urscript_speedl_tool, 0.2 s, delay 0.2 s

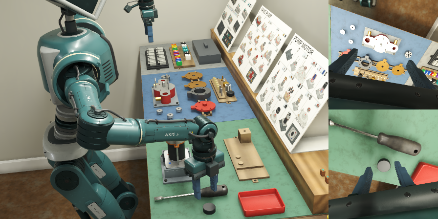R 62 782 1009, 0 100 0, 83 0 55, 50. L -109 543 1814, 0 100 0, -16 0 99, 110. Base. Camera 845, -3 45 89, 100 8 0

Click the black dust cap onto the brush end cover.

speedl(in_tool([-0.009, -0.002, 0.025, 0.00, 0.00, 0.00]), a=5) # right
rq_move(139) # right
speedl(in_tool([0.000, 0.000, 0.000, 0.00, 0.00, 0.00]), a=5) # left
rq_move(0) # left
set_base([0.000, 0.000, 0.00])
